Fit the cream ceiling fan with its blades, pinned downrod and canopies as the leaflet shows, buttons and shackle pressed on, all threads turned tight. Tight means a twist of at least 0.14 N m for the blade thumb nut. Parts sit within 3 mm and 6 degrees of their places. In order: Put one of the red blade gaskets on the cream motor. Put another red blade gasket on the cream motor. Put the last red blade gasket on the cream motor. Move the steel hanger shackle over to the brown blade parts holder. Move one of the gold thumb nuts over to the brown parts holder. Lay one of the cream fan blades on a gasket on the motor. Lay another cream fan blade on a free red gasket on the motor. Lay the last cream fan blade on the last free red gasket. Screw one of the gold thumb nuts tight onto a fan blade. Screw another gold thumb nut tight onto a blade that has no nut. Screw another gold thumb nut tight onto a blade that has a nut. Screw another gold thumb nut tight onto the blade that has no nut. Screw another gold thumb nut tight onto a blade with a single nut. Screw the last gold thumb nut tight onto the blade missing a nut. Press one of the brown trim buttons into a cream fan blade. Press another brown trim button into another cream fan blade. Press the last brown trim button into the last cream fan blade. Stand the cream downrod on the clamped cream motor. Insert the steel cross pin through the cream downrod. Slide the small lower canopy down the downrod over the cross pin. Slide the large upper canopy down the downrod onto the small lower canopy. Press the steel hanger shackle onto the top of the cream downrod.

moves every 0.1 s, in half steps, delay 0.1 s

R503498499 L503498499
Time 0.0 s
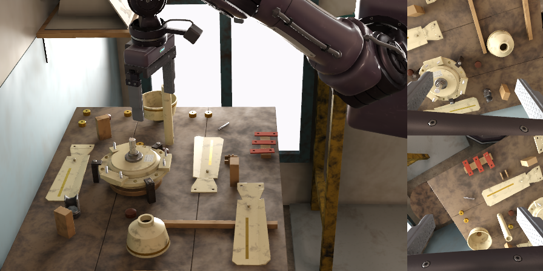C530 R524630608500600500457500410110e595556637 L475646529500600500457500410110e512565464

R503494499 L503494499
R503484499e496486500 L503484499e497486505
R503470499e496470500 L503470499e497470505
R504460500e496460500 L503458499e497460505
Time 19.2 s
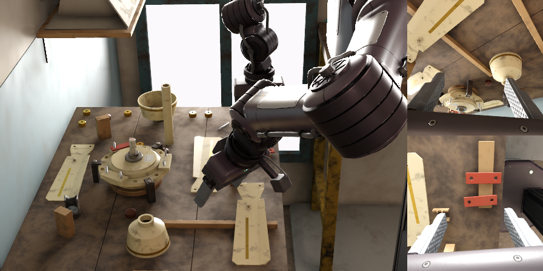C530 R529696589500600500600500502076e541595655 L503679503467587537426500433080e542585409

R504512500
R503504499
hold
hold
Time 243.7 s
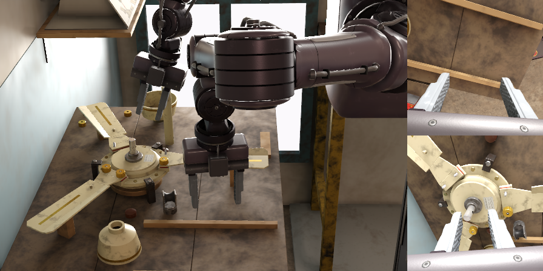C530 R468674575468594489594530482033e523602643 L503681497500600501599500512068e516582430

R546474595500476534500
R537482600503472536500
R528490604508468536500
R516504604516462538500
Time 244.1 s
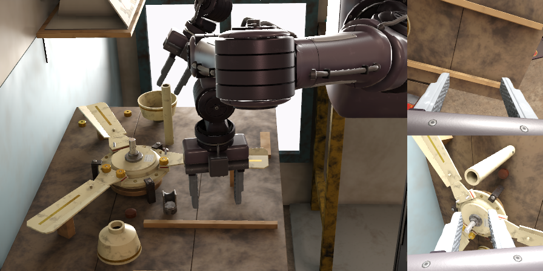C530 R477669597447583481584554500033e559603664 L503681497500600501599500512068e516582430

R501514603524458540500e630486500
R484526605531456540500e580490495
R470536602539452542500e533496498
R453542595546448541500e492502502
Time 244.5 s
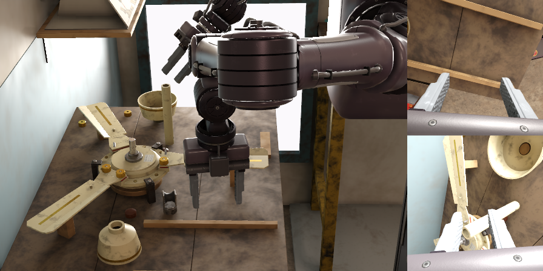C530 R476674620432569476559572537033e588600665 L503681497500600500599500512068e516583430

R442546587552448538500e457512504
R430548574557450533500
R418548563559452530500
R408546552558454527500
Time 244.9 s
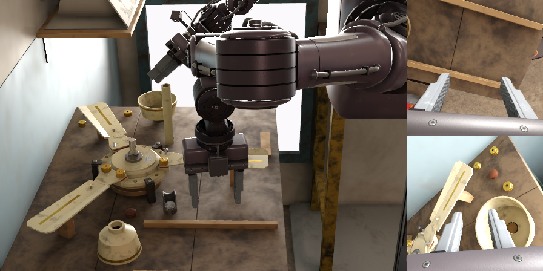C530 R464683638425560473522562575033e581602666 L503681497500600500599500512068e516582430

R404546543559456525500e393534488
R401546535557458522500e390534477
R399540527551462519500
R415544513539472512500
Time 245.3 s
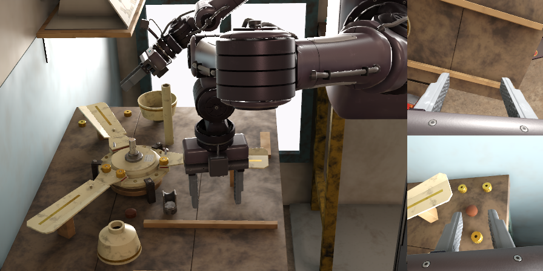C530 R440696650423558472479519596033e559610663 L503681497500600500599500512068e516583430

R426540503527482508500
R447530494515490506500
R467518489505498503500
R485508490
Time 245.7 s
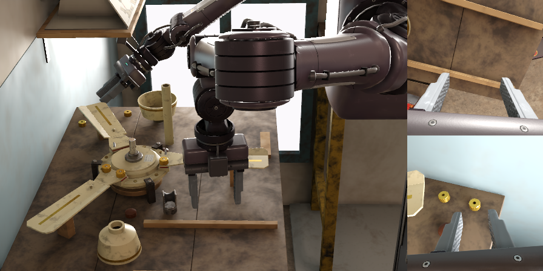C530 R425704651423558472466501594033e542618655 L503681497500600500599500512068e517583430

hold
R501498498
hold
hold
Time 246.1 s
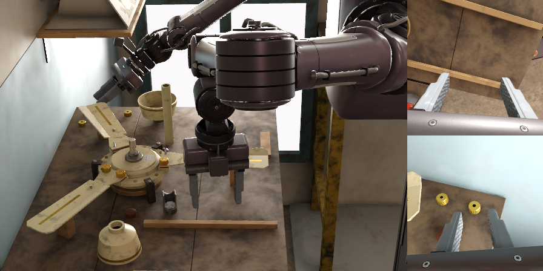C530 R424705650423558473467500594033e539620653 L503681497500600500599500512068e516583430

R495502493
R483508489
R475514487502500501500
R474516488
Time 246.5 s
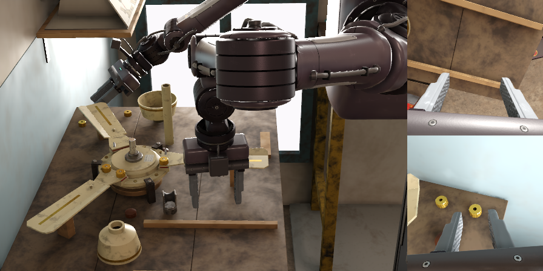C530 R421706649423558473467500594033e537621651 L503681497500600500599500512068e516583430

R476514489
R481512490
R490508493
hold
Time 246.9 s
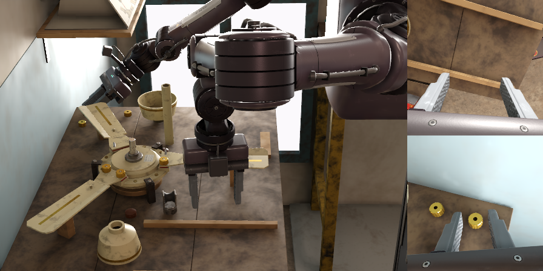C530 R416710647423558473467500594033e532626645 L503681497500600500599500512068e516583430

hold
R503496499500500500477
hold
hold
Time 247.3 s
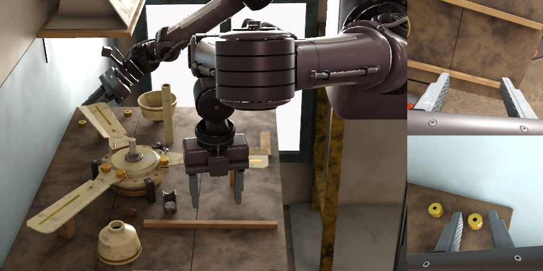C530 R416710647423558473467500594033e531627644 L503681497500600500599500512068e516583430

hold
hold
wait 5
R503496495
hold
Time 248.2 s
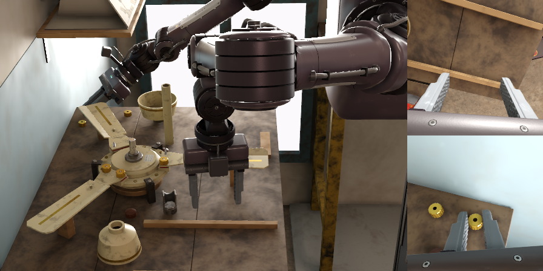C530 R416710647423558473467500594018e531627644 L503681497500600500599500512068e516583430

R502496496
hold
hold
R513488500
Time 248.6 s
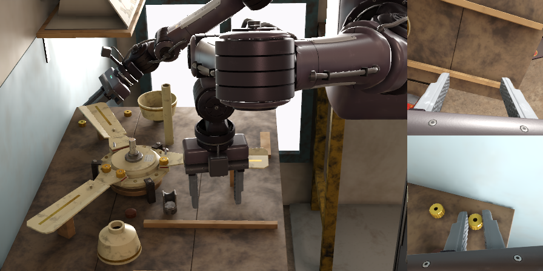C530 R416710647423558473467500594018e531626644 L503681497500600500599500512068e516583430

R525480504
R546466504502500501500
R566456499502500501500
R580446487504502502500
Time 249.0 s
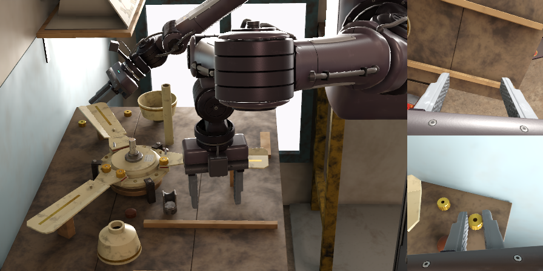C530 R423705647423558474468499595018e537621651 L503681497500600500599500512068e516583430

R590444469506502501500
R589444453506502501500
R586446442508504502500
R577444433508506502500
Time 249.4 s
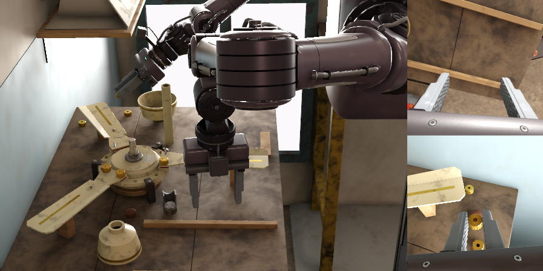C530 R442694641421558479470494595018e556610662 L503681497500600500599500512068e516583430

R569440428506506501500
R552436421502508501500
R537434415500510500500
R520432408497510501500
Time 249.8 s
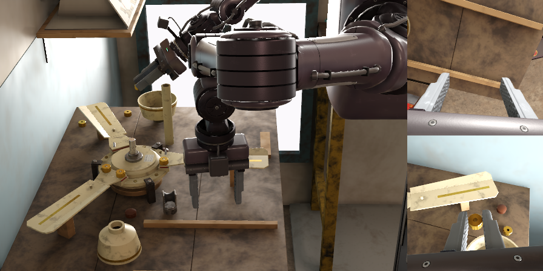C530 R456680624420558486476491597018e571605666 L503681497500600500599500512068e516583430

R506436405496512500500
R491452399496512500500e431500492
R480474398495510502500e407500483
R469504401493510501500e391512470
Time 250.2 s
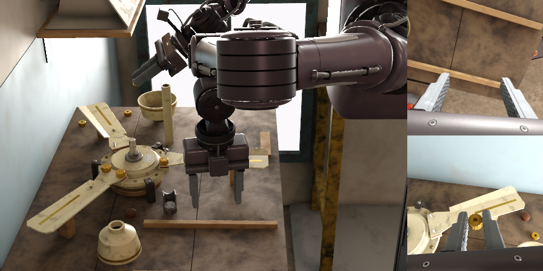C530 R456668603418557491485494599018e565604665 L503681497500600500599500512068e516582430

R464536410494508499500
R463558421496506500500
R467568434495506502500
R477564451 L503498499
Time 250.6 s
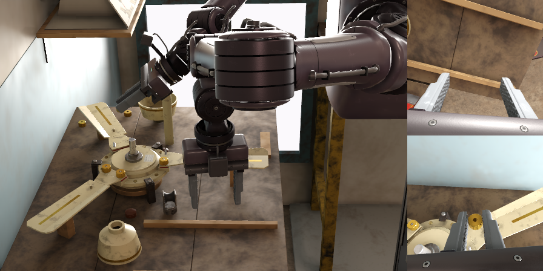C530 R447678584418557494491498600018e542609657 L503681497500600500599500512068e516582430

R485556469497502501500
R492540485
R498524495
R501510498
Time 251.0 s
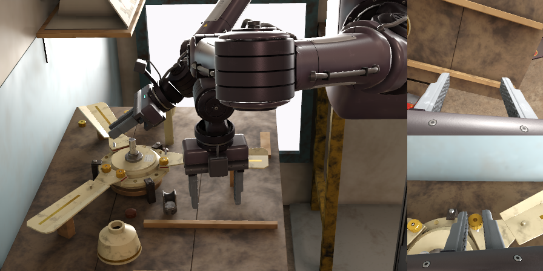C530 R444689578418557494493500600018e533616649 L503681496500600500599500512068e516582430

R502502501
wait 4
R502500501
hold
hold
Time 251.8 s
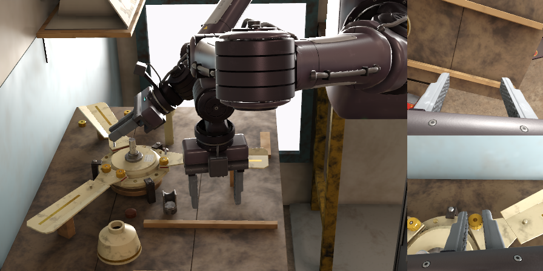C530 R444690578418557494493500600018e532617649 L503681497500600500599500512068e516582430

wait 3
R503502499
R502504501
R502506501
R503506499
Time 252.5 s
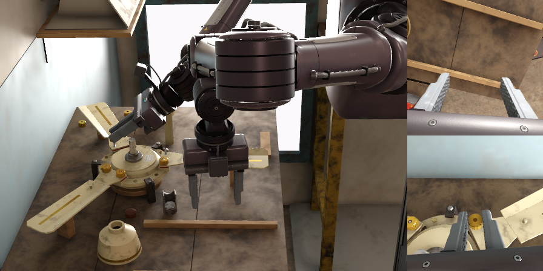C530 R444691578418557494493500600018e532617649 L503681497500600500599500512068e516582430

R503508499
R503508499
R503510499
R502510501
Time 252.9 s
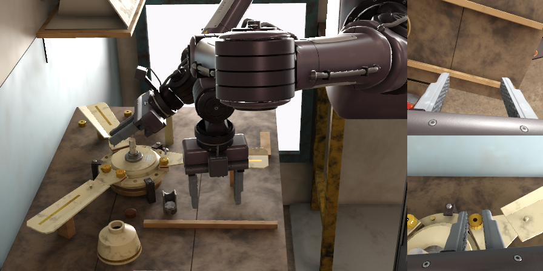C530 R444693578418557494493500600018e532618648 L503681497500600500599500512068e516582430

R502506501
hold
R503500499
hold
hold
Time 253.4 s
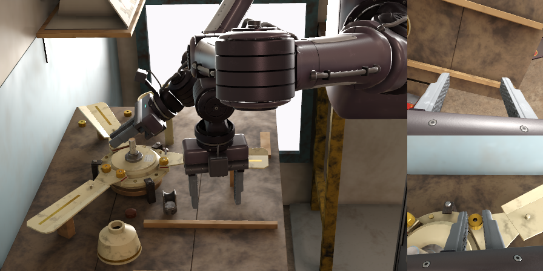C530 R444694578418557494493500600018e532618648 L503681497500600500599500512068e516582430

R503500499501500498510
hold
hold
hold
hold
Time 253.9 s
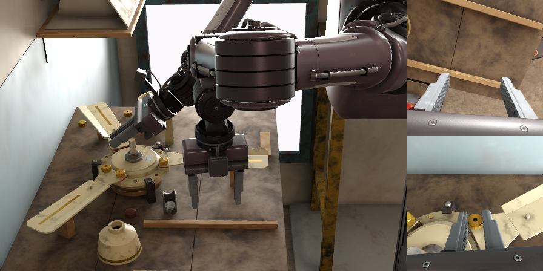C530 R444694578418557494493500600023e532618648 L503681497500600500599500512068e516582430

hold
hold
hold
R502486501502498501500
R503474499505496498500
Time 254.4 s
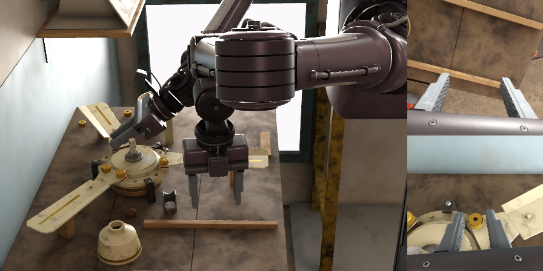C530 R444694578418558494492499600028e532618648 L503681497500600500599500512068e516582430

R504468497514490492500e495478502
R502466496525480488500
R503470495538468480500
R505480496547458471500
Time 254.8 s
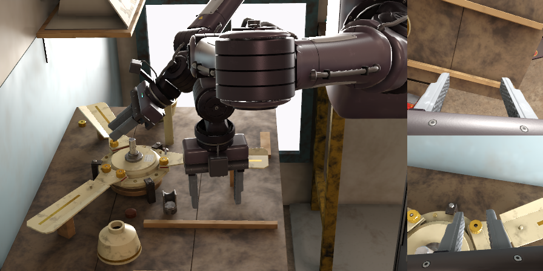C530 R444688578422562494484489598028e531614649 L503681497500600500599500512068e516582430

R504486497550450466500
R504488500550444461500
R504490502544440456500
R503494504539436453500
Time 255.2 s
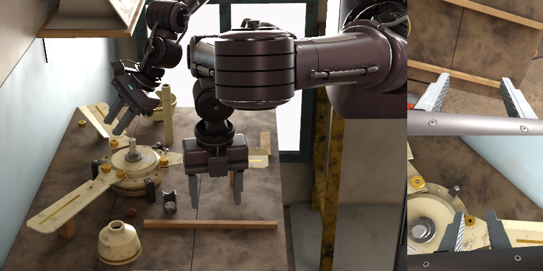C530 R444685577446584495438464570028e523606643 L503681497500600500599500512068e516582430

R504498505534434455500
R504504505528432456500
R504510502521430461500e457474424
R504514502515434465500e462482423
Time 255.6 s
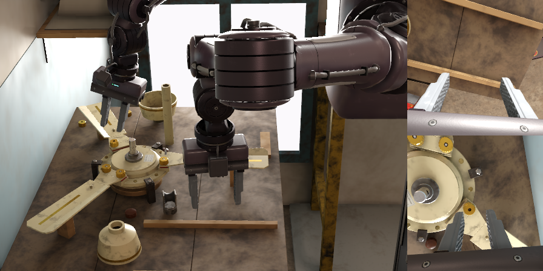C530 R445685578480598498404480521028e513598629 L503681496500600500599500512068e516582430

R504516502508446473500e469484426
R503518499503460481500e477490437
R502516501501476489500e485504460
R504516502500488496500
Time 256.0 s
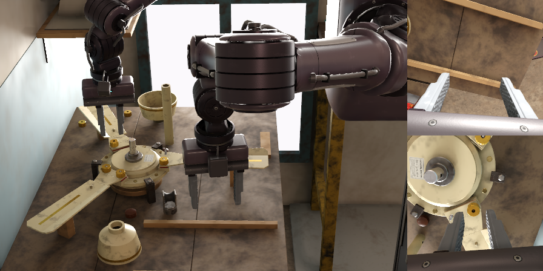C530 R444689578499600500401499483028e506594615 L503681496500600501599500512068e517583430

hold
R504502502
R504500500500500500500
hold
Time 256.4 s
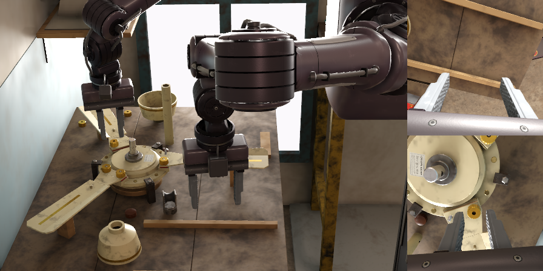C530 R444691578500600500402500480028e506595613 L503681496500600501599500512068e516582430

hold
R504510502
R505520503
R506524501
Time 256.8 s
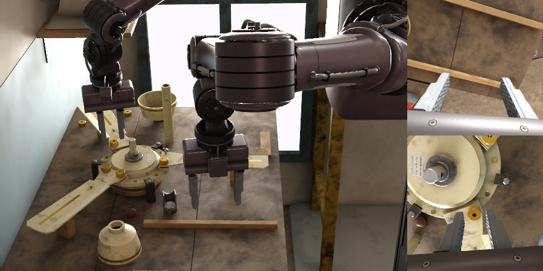C530 R445692578500600500402500480028e506596613 L503681496500600501599500512068e517582430

R504520502
R502512501
hold
hold
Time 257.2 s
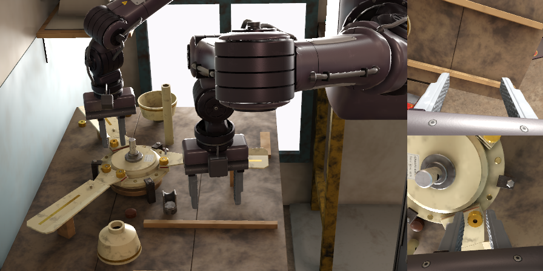C530 R445697578500600500402500480028e505598612 L503681496500600501599500512068e517582430

R504498502500500500484
hold
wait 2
R503498499
hold
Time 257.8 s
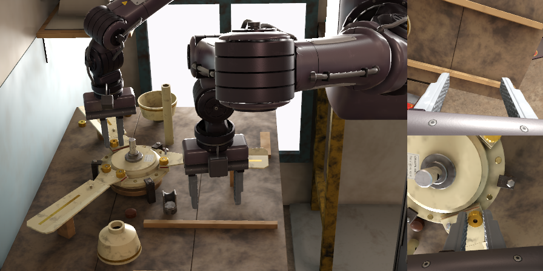C530 R445697579500600500402500480019e505598612 L503681496500600501599500512068e517582430

hold
hold
R504498500500524500491
R503498499500552500500
R503498499500576500500
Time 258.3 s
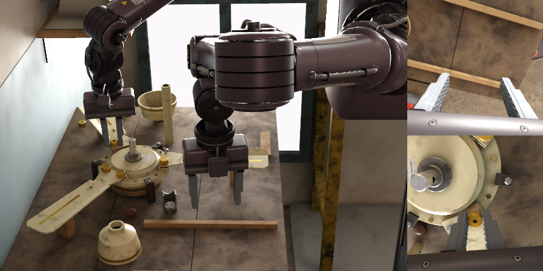C530 R445697579500600500400500493018e505599613 L503681496500600501599500512068e516582430

R503498499500594500500
R503498499500602500500e499508493
R503498499500604500500
R503498499501604498500e496506486
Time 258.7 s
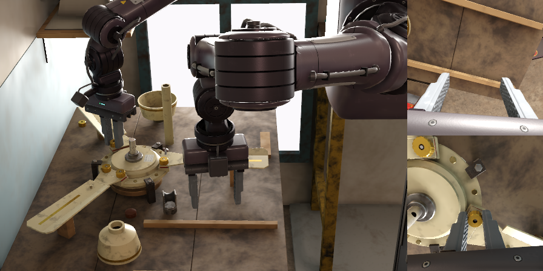C530 R445697579500600500420500560018e506602614 L503681497500600501599500512068e516582430

R503498499500604500500e494498490
R503498499500604500500
R503498499500604500500e499504493
R503498499500604500500e496498491
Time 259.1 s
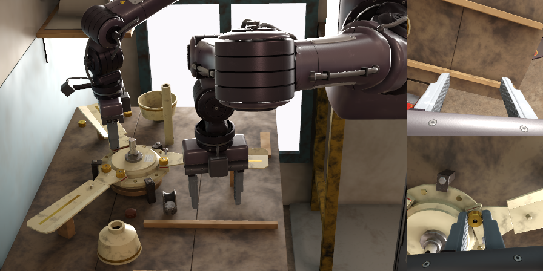C530 R445697578500600500488500599018e506603613 L503681496500600500599500512068e516582430

R503498499500604500500e498500492
R503498499500604500500e498498492
R502498501500604500500
R502498501500604500500e497506494
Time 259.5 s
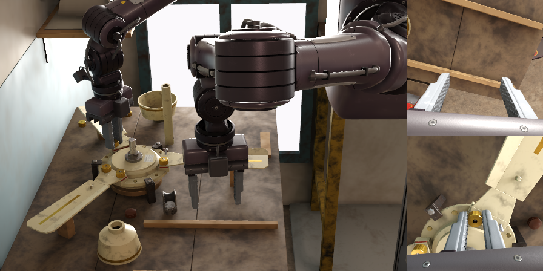C530 R445697578500600500562500578018e506602613 L503681496500600501599500512068e516582430

R502498501500604500500e496496491
R502498501502604501500
R502498501500604500500e497506494
R504498502500604500500e493498492
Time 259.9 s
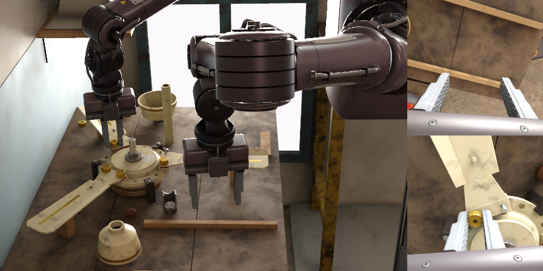C530 R445697578500600500600500510018e506602614 L503681496500600501599500512068e516582430

R504496502500604500500
R504496500500604500500e498504495
R504496500500604500500e496498491
R504496500500604500500e496500491
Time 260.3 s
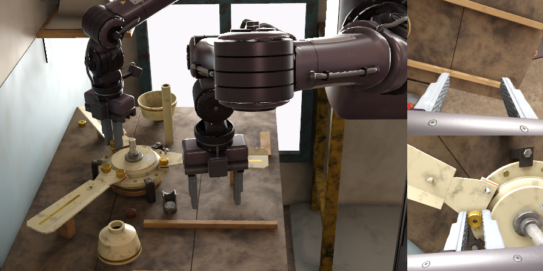C530 R445697578500600500582500443018e506603614 L502681496500600501599500512068e516582430

R504496500500604500500e495496488
R504496500500604500500 Le498500504
R504496500500600500510e496502491
R504496500500584500500
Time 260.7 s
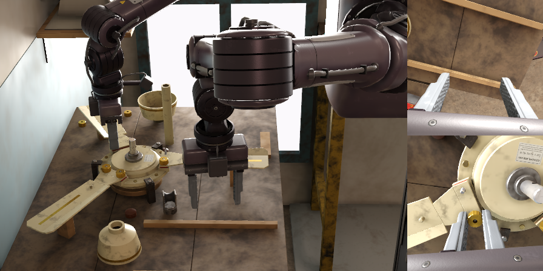C530 R445697578500600500507500400018e506603614 L503681496500600500599500512068e516582430

R504496500500562500500
R504496500500534500500
hold
R502500501
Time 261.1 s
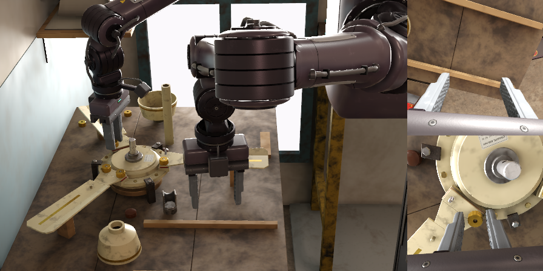C530 R445696578500600500469500405028e506603614 L503681496500600501599500512068e516582430

hold
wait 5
R504498502
hold
hold
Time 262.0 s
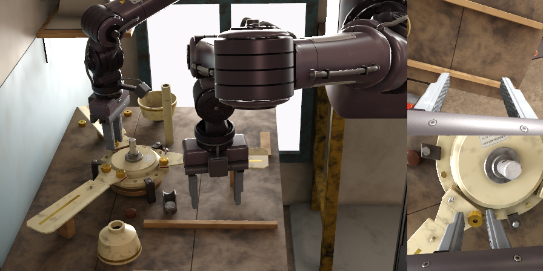C530 R445696579500600500469500405028e506604614 L503681496500600501599500512068e516582430

hold
R504500500500476500500
R504500500500450500500
R502498501500426500500e496482486
R502498501500408500500
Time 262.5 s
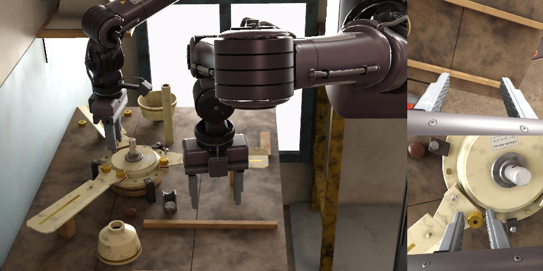C530 R445697578500600500481500402028e506603614 L503681496500600501599500512068e516582430

R502496501500400500500
R504498502498400499500
R504498502500400500500e497478480
R504498502500398500500
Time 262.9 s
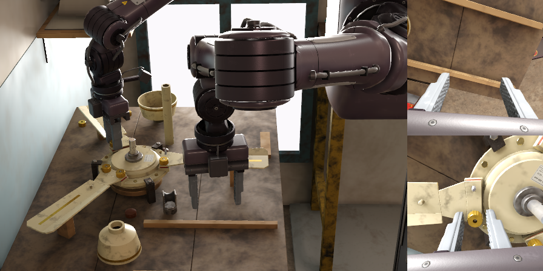C530 R445696578500600500557500418028e505598612 L503681496500600501599500512068e516582430

R503498499500398500500
R504500500500400500500e498496492
R504498502500400500500e498504495
R504498502500400500500e498508495
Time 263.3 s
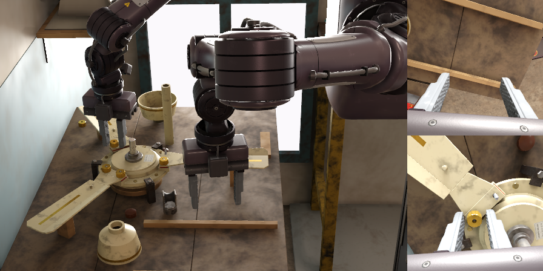C530 R445697578500600500598500482028e505594610 L503681496500600501599500512068e516582430

R502498501500400500500e497508496
R502498501500398500500
R502500501500398500500e498500492
R503500499500398500500e498508499
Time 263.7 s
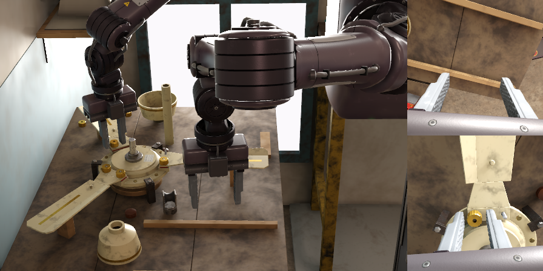C530 R445696579500600500582500557028e505593610 L503681496500600501599500512068e516582430

R504498502500400500500
R503498504500400500500e498500495
R503498499498398499500e498510499
R503498499498398499500e498510499
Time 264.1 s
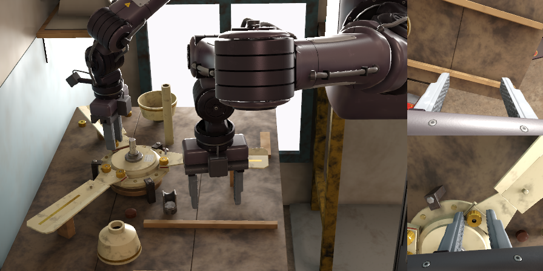C530 R445697579500600501529499596028e505593610 L503681496500600501599500512068e516582430

R502498501500400500500e497506496
R504500502500400500500
R504500502500398500500e498504492
R502498501500398500500
